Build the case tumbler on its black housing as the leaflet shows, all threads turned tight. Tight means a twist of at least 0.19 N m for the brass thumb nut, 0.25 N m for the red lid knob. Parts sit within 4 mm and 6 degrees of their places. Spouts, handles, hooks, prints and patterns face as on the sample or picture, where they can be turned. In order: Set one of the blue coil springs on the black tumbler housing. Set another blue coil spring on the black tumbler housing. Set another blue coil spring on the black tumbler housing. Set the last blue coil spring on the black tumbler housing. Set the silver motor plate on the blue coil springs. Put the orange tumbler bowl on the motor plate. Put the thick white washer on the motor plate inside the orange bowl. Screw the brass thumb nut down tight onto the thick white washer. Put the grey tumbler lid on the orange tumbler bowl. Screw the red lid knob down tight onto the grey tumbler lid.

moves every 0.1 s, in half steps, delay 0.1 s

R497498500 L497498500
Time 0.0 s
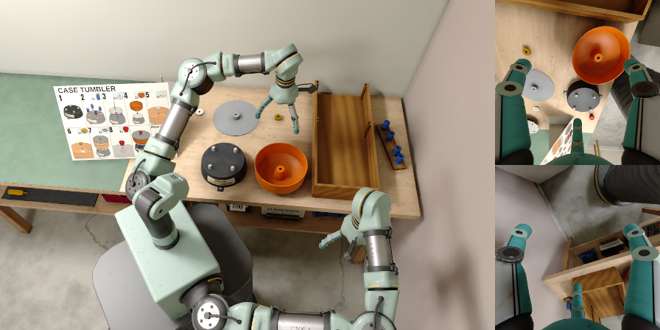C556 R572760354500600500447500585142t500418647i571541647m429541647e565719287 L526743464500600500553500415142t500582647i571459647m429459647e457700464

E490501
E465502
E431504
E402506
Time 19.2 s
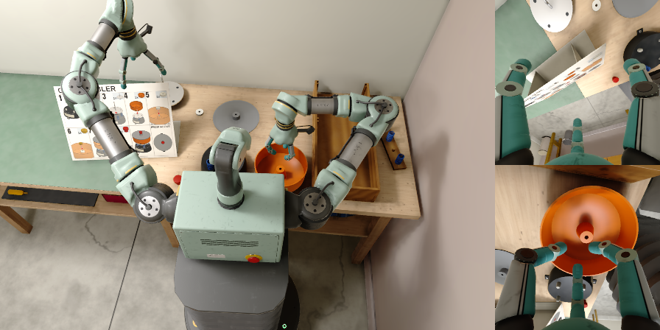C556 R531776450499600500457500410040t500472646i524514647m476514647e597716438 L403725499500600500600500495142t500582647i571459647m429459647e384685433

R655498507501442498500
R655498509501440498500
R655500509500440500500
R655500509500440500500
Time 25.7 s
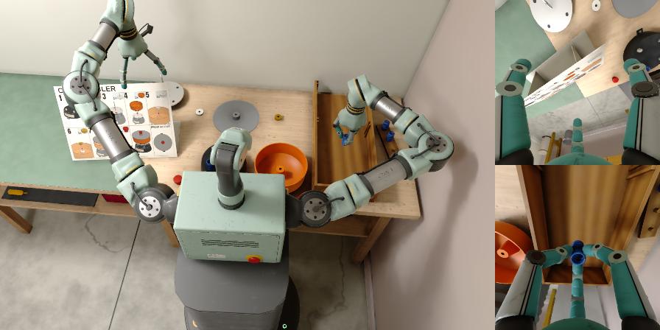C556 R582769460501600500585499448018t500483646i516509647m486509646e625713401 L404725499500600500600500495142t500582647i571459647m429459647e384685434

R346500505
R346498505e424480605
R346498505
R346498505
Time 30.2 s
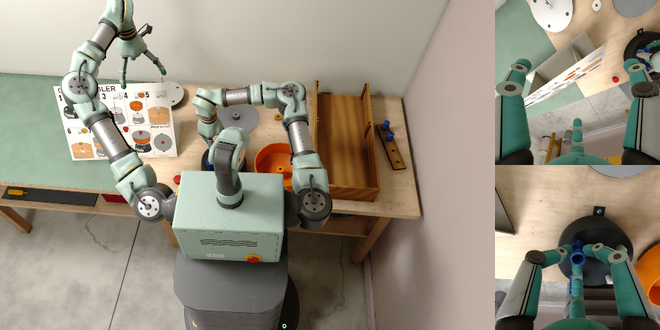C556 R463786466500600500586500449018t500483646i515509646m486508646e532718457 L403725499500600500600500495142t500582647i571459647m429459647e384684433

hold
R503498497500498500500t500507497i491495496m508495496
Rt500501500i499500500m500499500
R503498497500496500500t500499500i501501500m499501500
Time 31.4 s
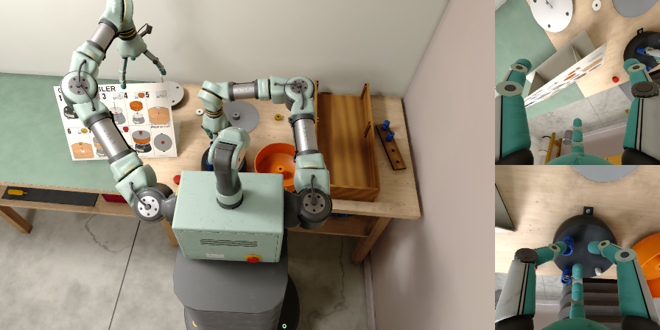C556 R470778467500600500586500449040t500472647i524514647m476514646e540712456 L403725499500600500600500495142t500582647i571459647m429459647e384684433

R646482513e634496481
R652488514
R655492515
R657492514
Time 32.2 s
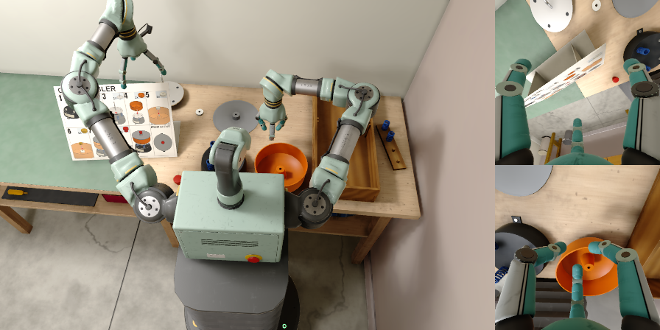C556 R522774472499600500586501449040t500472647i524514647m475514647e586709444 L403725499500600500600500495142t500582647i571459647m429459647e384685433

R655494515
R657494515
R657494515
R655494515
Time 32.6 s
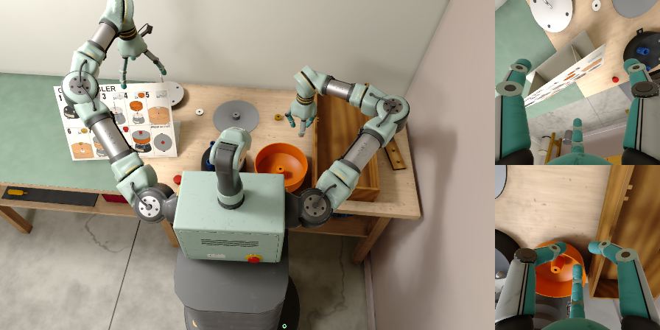C556 R549774475499600500586501449040t500472647i524514647m475514647e604709431 L404725499500600500600500495142t500582647i571459647m429459647e384685433

R653494516
R653494516
R655494515
R655494515
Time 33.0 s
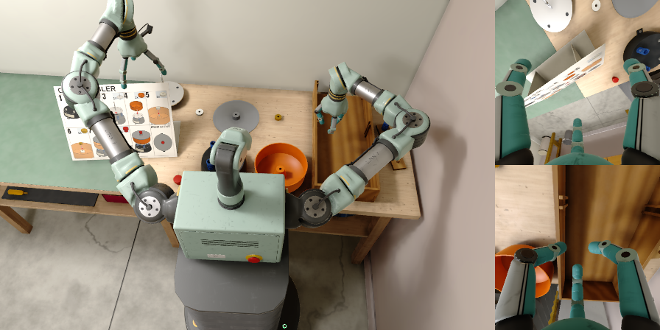C556 R576773479499600500586501449040t500472647i524514647m475514647e614711419 L404725499500600500600500495142t500582647i571459647m429459647e384685433

R655494515
R653494516
R652496514
R651506514
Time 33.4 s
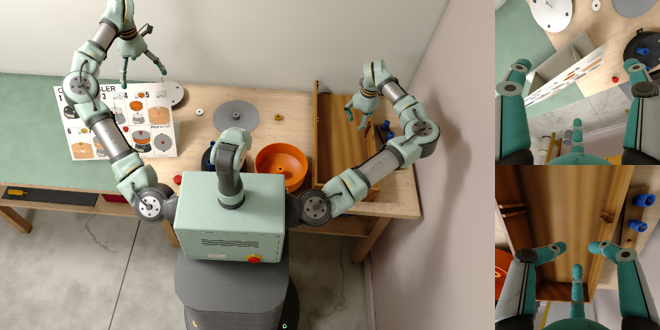C556 R604772482499600500586501449040t500472647i524514647m475514647e619712412 L404725499500600500600500495142t500582647i571459647m429459647e384685433

R647518515
R627540512
R602554510
R567562505
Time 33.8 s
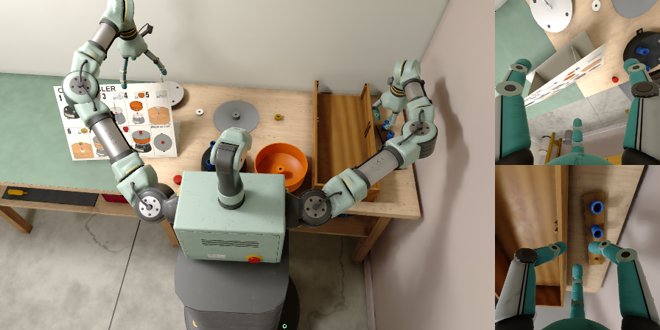C556 R630775484499600500586501449040t500472647i524514647m475514647e618714414 L404725499500600500600500495142t500582647i571459647m429459647e384685434

R540560504
R516546500
R506534498
R499518498
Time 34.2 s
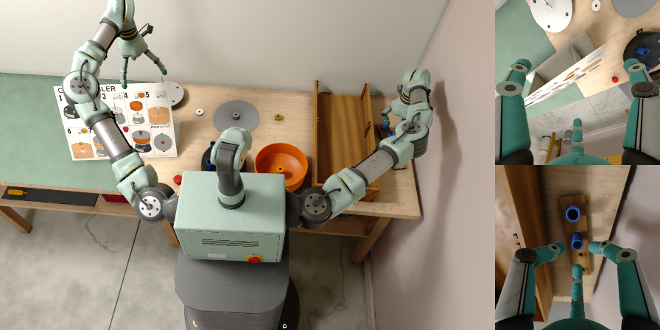C556 R639787486499600500586500449040t500472647i524514647m475514647e616721419 L404725499500600500600500495142t500582647i571459647m429459647e384685433

hold
R497500497
R497498497
hold
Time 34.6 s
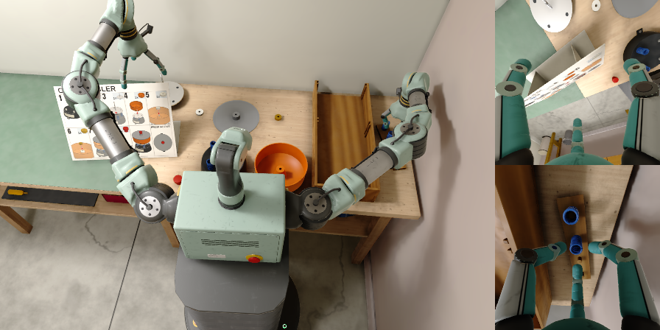C556 R640789486500600500586500449040t500472647i524514647m475514647e616722419 L404725499500600500600500495142t500582647i571459647m429459647e384685433

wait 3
R493496498
hold
R493496496
hold
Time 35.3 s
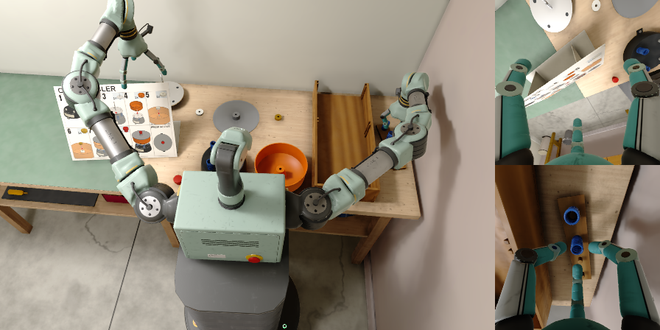C556 R639789486500600500586500449040t500472647i524514647m475514647e617722419 L404725499500600500600500495142t500582647i571459647m429459647e384685433

hold
hold
R498506494
R498518492t500504499i495497499m505497499
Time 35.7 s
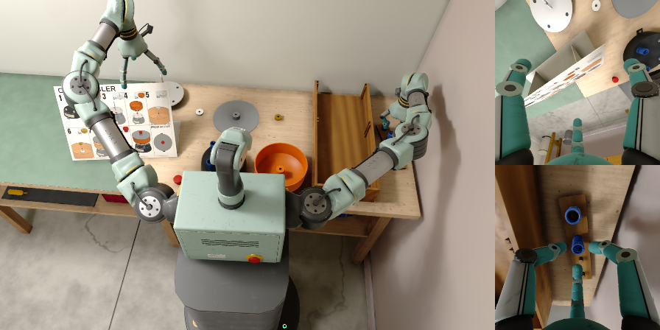C556 R639789486500600500586500449040t500472647i524514647m475514647e617722418 L404725499500600500600500495142t500582647i571459647m429459647e384685433

R498530492t500502500i498499500m502499500
R497534497t500504499i495497498m505497498
R498526499t500499500i501500500m499500500
R498518499t500499501m499500501
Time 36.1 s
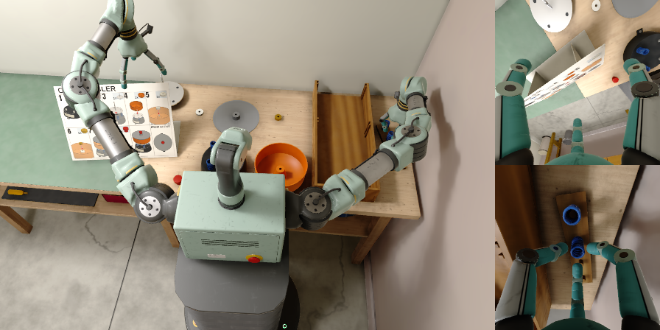C556 R639794485500600500586500449034t500475646i521512646m478513646e617725418 L404725499500600500600500495142t500582647i571459647m429459647e384685433

Rt500499501i502501501
hold
hold
hold
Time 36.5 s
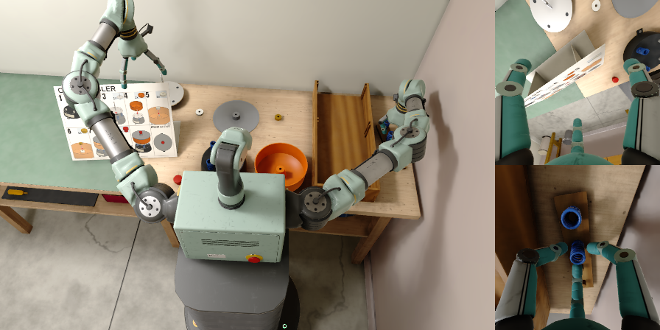C556 R639797485500600500586500449036t500474647i523513646m477513647e617726418 L404725499500600500600500495142t500582647i571459647m429459647e384685433

R497496497t500506500i496498501m505497500
R497496497500498500500
R497496497500496500500t500506500i496498500m505497500
Rt500506500i494497500m505497500
R497496497500496500500t500506500m505497500
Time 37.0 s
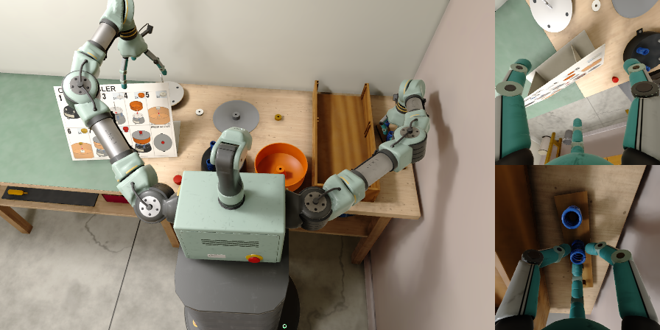C556 R639797485500600500586500450026t500480647i519511647m481510647e617726418 L404725499500600500600500495142t500582647i571459647m429459647e384685433

Rt500506500i495497500m505497500
R497496497500496500500t500503499i496497498m504498498
Rt500507496i489493494m510494494
R499484498500502500500t500512493i483490490m516491490
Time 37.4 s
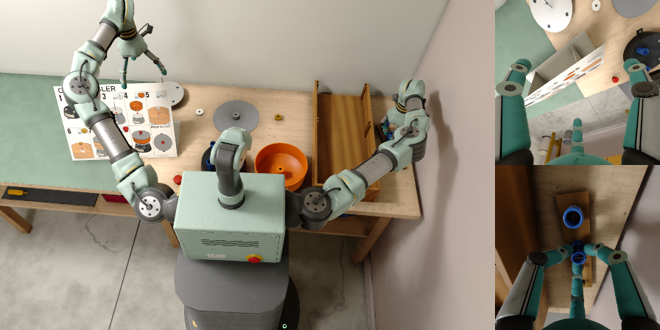C556 R639797485500600500587500451020t500483648i517510648m484509648e617726418 L404725499500600500600500495142t500582647i571459647m429459647e384685433

R499468498500508500500t500510495i487492493m512493493
R498444499i487493493
R495426495
R481406492t500510495m512493493
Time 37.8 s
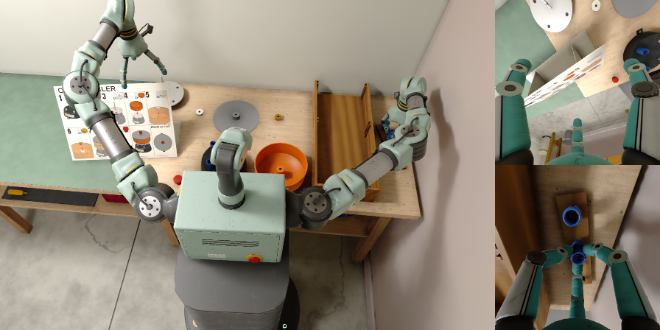C556 R639793485500600500586500449018t500484647i516509647m485508646e617724418 L404725499500600500600500495142t500582647i571459647m429459647e384685433

R463394487t500511495i485491492m514492493
R428400480t500513494i483490491m515491492
R397418469i482490490m516491491
R372444463
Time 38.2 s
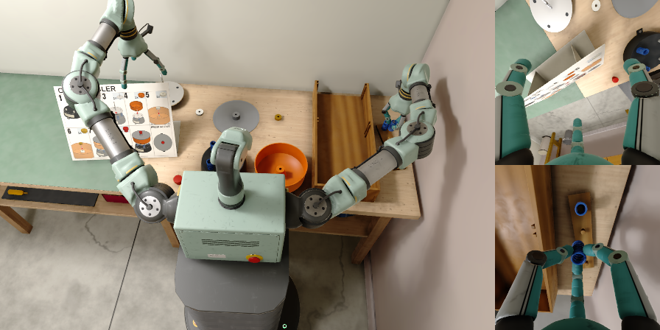C556 R634776484500600500586500449018t500484647i516509647m485508646e619715414 L404725499500600500600500495142t500582647i571459647m429459647e384684433

R359466461
R355484460
R352494458e499488496
R352498458e492490510
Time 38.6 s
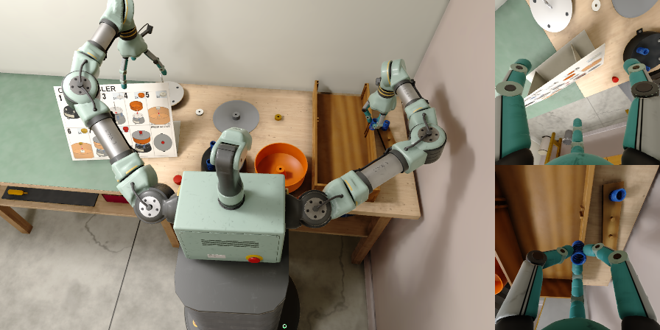C556 R611769478500600500586500449018t500484647i516509647m485508646e622711407 L404725499500600500600500495142t500582647i571459647m429459647e384685434

R352500458
R352500458
R354500458
R352500458
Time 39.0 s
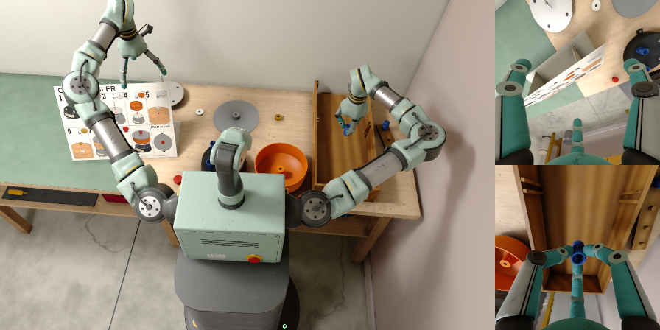C556 R585770471500600500586500449018t500484647i516509647m485508646e620710409 L404725499500600500600500495142t500582647i571459647m429459647e384684434

R355500460
R355500460t500511495i485491492m514492493
R355498460t500512494i483490491m515491492
R354500458500500500500t500513494i483490490m516491491
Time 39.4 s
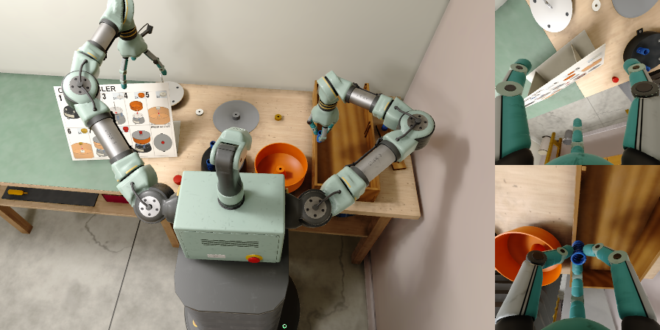C556 R560770464500600500586500449018t500484647i516509647m485508646e614709419 L404725499500600500600500495142t500582647i571459647m429459647e384685434

R354500458
R356500457
R357500459
R357500459e383494581
